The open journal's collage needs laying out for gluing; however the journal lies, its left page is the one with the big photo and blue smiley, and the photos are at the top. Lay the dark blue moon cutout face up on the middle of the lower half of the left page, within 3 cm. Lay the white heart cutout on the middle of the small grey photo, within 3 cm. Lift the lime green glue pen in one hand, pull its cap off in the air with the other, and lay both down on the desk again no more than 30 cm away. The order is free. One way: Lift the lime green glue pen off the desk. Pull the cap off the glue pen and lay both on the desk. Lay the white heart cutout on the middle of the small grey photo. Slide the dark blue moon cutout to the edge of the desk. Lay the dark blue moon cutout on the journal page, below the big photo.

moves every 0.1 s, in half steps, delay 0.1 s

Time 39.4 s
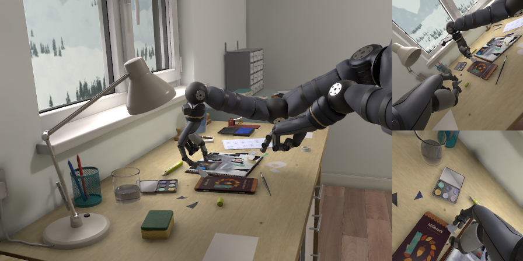C514 R501596550548587486417550524025t515527624i524567625m506567625r490540566l479539560e569564581 L554574479482598511581521445000t532422595i529390621m505460564r490462559l478463555e612535385

L500500500
hold
hold
R500484500t500502500m500499500
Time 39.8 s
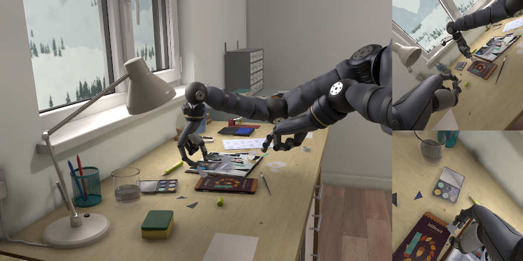C514 R501597551548587486417550524025t515527624i524567625m506567625r490540566l479539560e569564581 L554573479483598511581521445000t532422595i529390621m505460564r490462559l478463555e612535384

R500470500t500507498i500497499m500497499r500500499l500500499
R501464503t500503500i500499500m500499500r499500500l500501500
R503464511t500506499i499497500m500498500r500500499l500500499
R506470525t500497501i500502501m500501501r500500501l500500501
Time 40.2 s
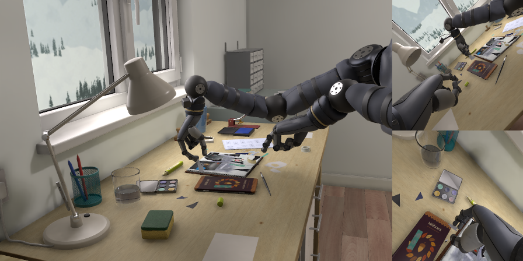C514 R501589552548587486417550524019t516531624i524565625m506565625r490540565l479539559e568561582 L554574479483598511581521445000t532422595i529390621m505460564r490462559l478463555e612535384

R510478538t500502500i500498500m500498500r501500500l501500500
R513490549t499498501r500500501
R515498558498500499500t500503499m500498499r499500500
R514502562t500499500i500501500m499500500r499500500
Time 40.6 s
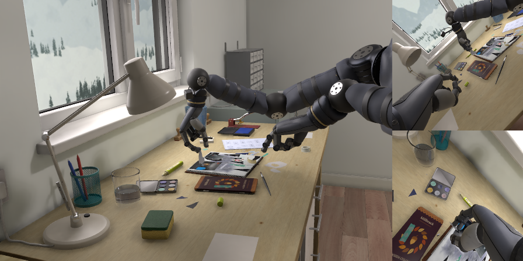C514 R503587562548587486417550524017t515531624i524564625m506563625r490540566l479539559e571561589 L554574479483598511581521445000t532422595i529390621m505460564r490462559l478463555e612535384

R514504562499500497500t500499500i500499500m500500501
R515504560
R515502560i500499500m500499500
R514502562
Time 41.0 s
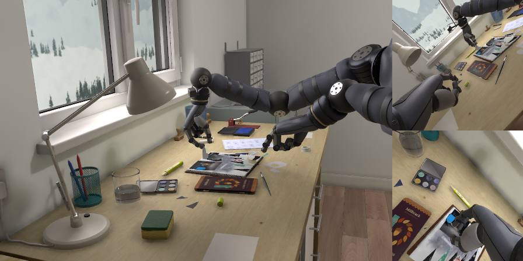C514 R506587574549586486418551524017t515531624i524563625m506564626r490540566l479539559e574560595 L554574479483598511581521445000t532422595i529390621m505460564r490462559l478463555e612535384

R514502562
R514502559499498497500
R514504559
R515504560
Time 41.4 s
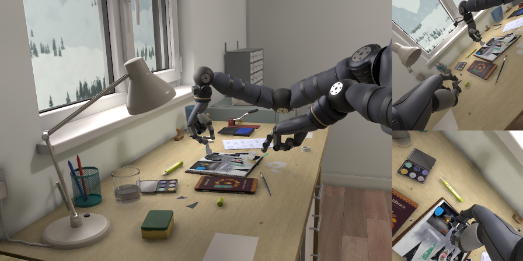C514 R509588587550585486418552523017t515531624i524563625m506563625r490540566l479539559e579559602 L554573479483598511581521445000t532422595i529390621m505460564r490462559l478463555e612535384

R515502560
R514502559
R512502554
R509500540498500499500
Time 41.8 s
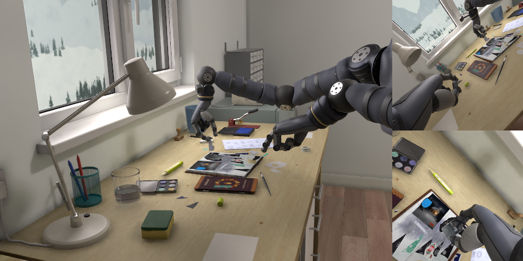C514 R512588602550585486418552523017t515531624i524563625m506563625r490540566l479539559e585557609 L554573479483598511581521445000t532422595i529390621m505460564r490462559l478463555e612535384

R508502526
R505502512
R501500503
hold
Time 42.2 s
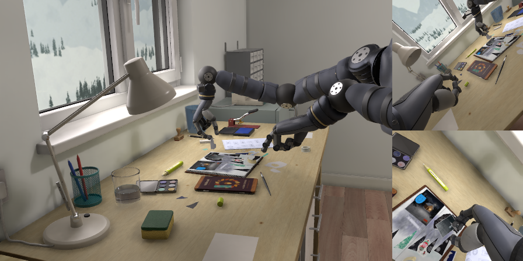C514 R513589606551585485418553523017t515531624i524563625m506563625r490540566l479539559e586556611 L554574479483598511581521445000t532422595i529390621m505460564r490462559l478463555e612535384

hold
hold
hold
hold
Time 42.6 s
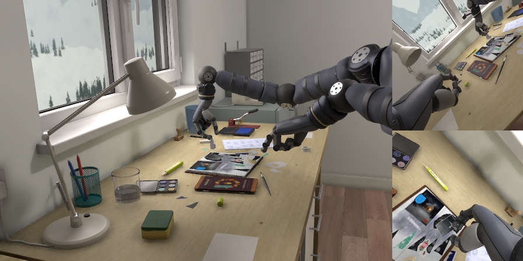C514 R513589606551585485418553523017t515531624i524563625m506563625r490540566l479539559e586556610 L554574479483598511581521445000t532422595i529390621m505460564r490462559l478463555e612535384

hold
R507508500503502499500
R514516499
R516520496
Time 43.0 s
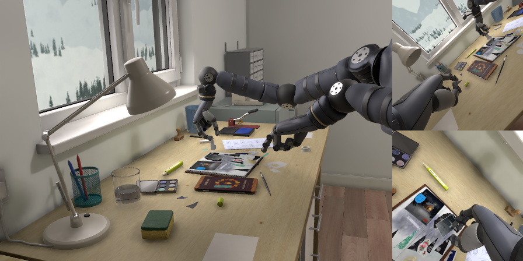C514 R514590605551585486419553524017t515531624i524563625m506563625r490540566l479539559e586556611 L554574479483598511581521445000t532422595i529390621m505460564r490462559l478463555e612535384

R515520495
R508520495t500504499i500498499m500498499r500500499
R501516498t500499500i500501500m501500500r501500500e505500503
R496514502500502500500t500504499i500499500m500498499
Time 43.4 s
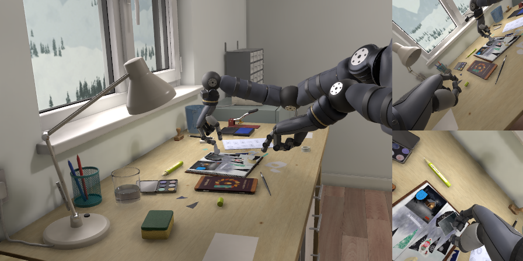C514 R517594604551585486418553524015t515532624i524562625m506562625r490540566l479539559e589559612 L554573479483598511581521445000t532422595i529390621m505460564r490462559l478463555e612535384

R490512508500504500500t501508498i499497499m500496499r500500497l500500498
R485512510500506500500t501511497i499494499m500495498l500500497
R482512510500508500500t500497501i500500501m500501501r500500501l500500501
R485516510501510503500t499497501i501502501m500501501r500500502l500500502
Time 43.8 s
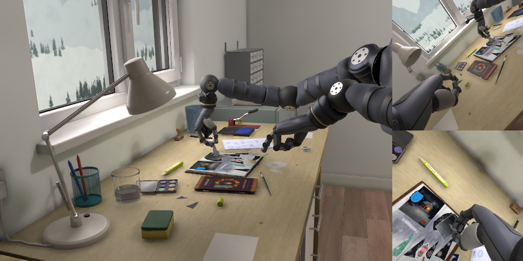C514 R514598606550585483420553528004t516539622i523559625m506558624r490540564l479539557e587558611 L554574479483598511581521445000t532422595i529390621m505460564r490462559l478463555e612535384

R486518508502512504500t499493502m500503502
R490518508503514507500r500500501
R492518505502514508500
R496518502504512509500
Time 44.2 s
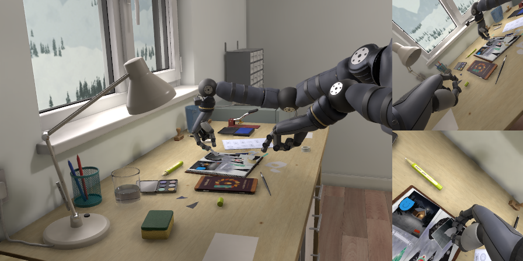C514 R511602608545587480421549536013t515533624i524561625m506561625r490540566l479539559e588560610 L554574479483598511581521445000t532422595i529390621m505460564r490462559l478463555e612535384

R499516502506510513500
R502514501509508517500
R504514498510504518500
R507512497511502521500
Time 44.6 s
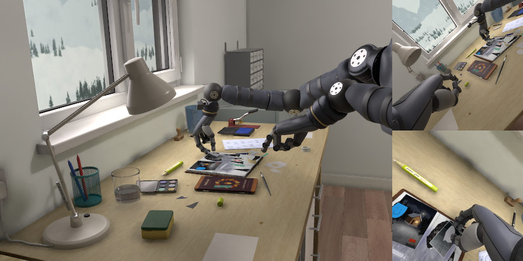C514 R511605608535592482419539543013t515533624i524561625m506561625r490540566l479539559e592562612 L554574479483598511581521445000t532422595i529390621m505460564r490462559l478463555e612535384

R505508499512502523500
R504502498508500514500
hold
hold
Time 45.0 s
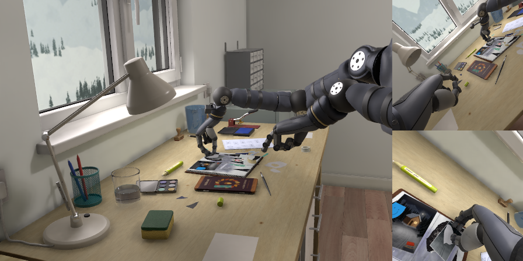C514 R511607608523597488415526546013t515533624i524561625m506561625r490540566l479539559e600563616 L554573479483598511581521445000t532422595i529390621m505460564r490462559l478463555e612535384

hold
hold
R500494500e501492503 L500492500e500494500
R500482500e501480503 L500480500e500482500
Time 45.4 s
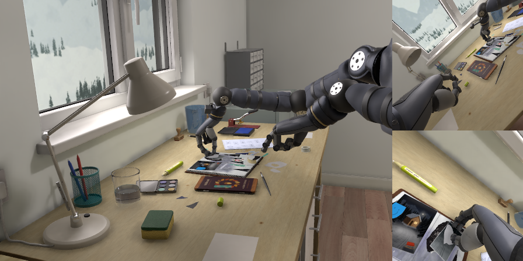C514 R511607608523597488415526546013t515533624i524561625m506561625r490540566l479539559e600564616 L554573479483598511581521445000t532422595i529390621m505460564r490462559l478463555e612535384

R500468500e502468501 L500468500e500470500
R502456501e500460500 L503458499e500460500
R502450501e500458500 L503452499e500456500
R500452500e500458500 L500452500e500456500
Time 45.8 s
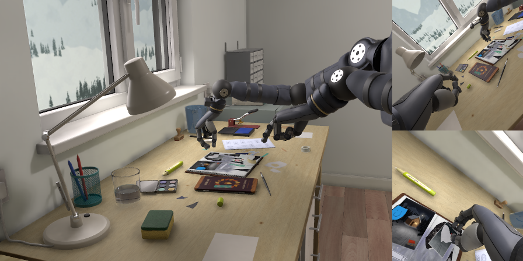C514 R511597608523597488415526546013t515533624i524561625m506561625r490540566l479539559e600555617 L554564479483598511581521445000t532422595i529390621m505460564r490462559l478463555e612526384

R500458500e500458500 L498458499e500458500
R500458500e502458501 L498458499e500458500
R500462500e502460501 L500460500e500460500
R501462498e500462500 L500460500e500462500
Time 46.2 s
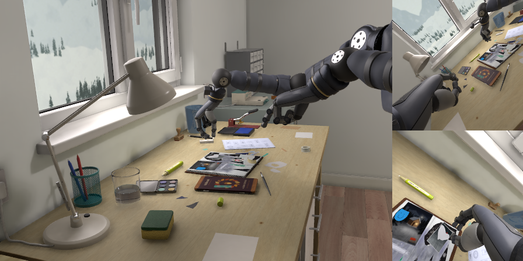C514 R511588608523597488415526546013t515533624i524561625m506561625r490540566l479539559e600545617 L554554479483598511581521445000t532422595i529390621m505460564r490462559l478463555e612516384

R500460500e500462500 L500460500e500462500
R500464500e500462500 L500464500e500464500
R500462500e502462501 L500462500e500462500
R500462500e502464501 L502464501e500462500
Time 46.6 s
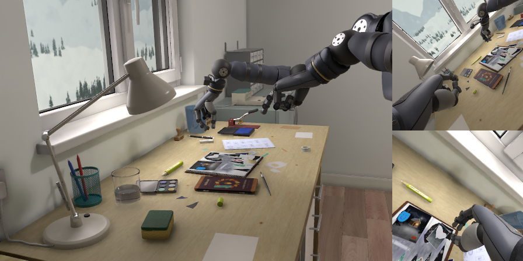C514 R511579608523597488415526546013t515533624i524561625m506561625r490540566l479539559e600537617 L554546479483598511581521445000t532422595i529390621m505460564r490462559l478463555e612508384

R500464500e501466498 L502466501e500466500
R500464500e501464498 L500464500e500464500
R500464500e502462501 L501464498e501462498
R500472500e503466499 L501472498e501468498
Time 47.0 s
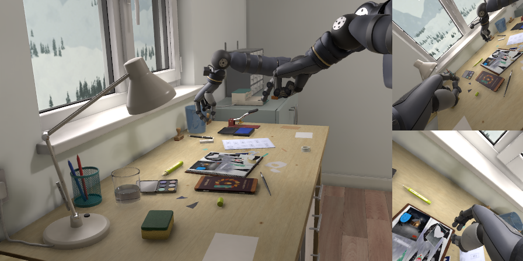C514 R511571608523597488415526546013t515533624i524561625m506561625r490540566l479539559e600529617 L554538479483598511581521445000t532422595i529390621m505460564r490462559l478463555e612500384

R501484498e504476498 L500482500e502478501
hold
R500500500
hold
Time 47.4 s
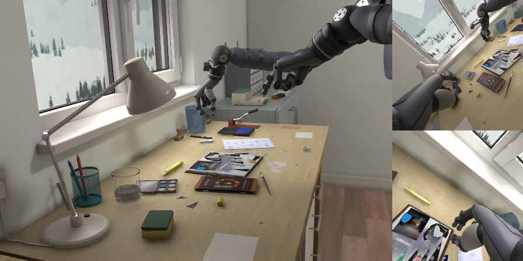C514 R511570608523597488415526546013t515533624i524561625m506561625r490540566l479539559e600526616 L554536479482598511581521445000t532422595i529390621m505460564r490462559l478463555e612497384

hold
hold
Rt503501501i500503501m500501500
Rt524510498i502518502m500512504r500500502l500500501
Rt544528487i503550495m501543504r498507531l500499513
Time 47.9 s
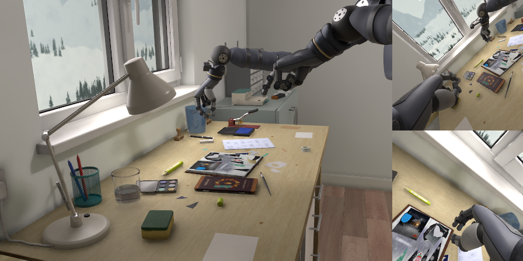C514 R511569608523597488415526546016t522535625i524567626m506564627r490540566l479539560e600526616 L554536479483598511581521445000t532422595i529390621m505460564r490462559l478463555e612497384

Rt546545470i502565482m499570492r494546554l493518538
Rt524553459i500557474m498573475r489591536l482560539
Rt495548461i499530480m497548474r492591503l480580512
Rt488528476i500511490m499521483r499559477l487560490
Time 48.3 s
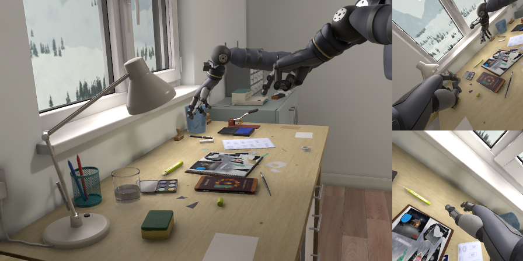C514 R511569608523597488415526546038t569584590i526634607m505640614r481606621l467576605e600526616 L554536479483598511581521445000t532422595i529390621m505460564r490462559l478463555e612497384

Rt492509493i501504496m500502498r503513491l497520489
Rt497497505i501496504m500476516r503495503l498504496
Rt496489513i502486512m500427519r504451519l501483510
Rt487483517i502480515m500397482r506410494l512441507
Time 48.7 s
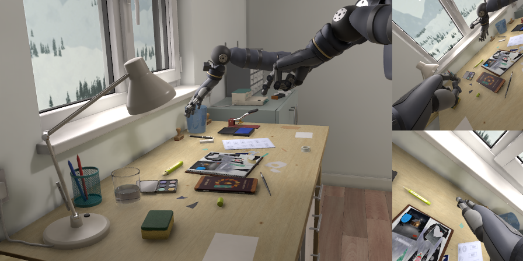C514 R511569608523597488415526546013t556599581i527634607m505620624r484623614l458613594e600526616 L554536479483598511581521445000t532422595i529390621m505460564r490462559l478463555e612497384

Rt478481513i502478514m501419446r506413455l519423476
Rt479487508m500465443r503452441l514444453
Rt489491504i500491504r501490460l509481461
Rt497498499i500496502l503500482
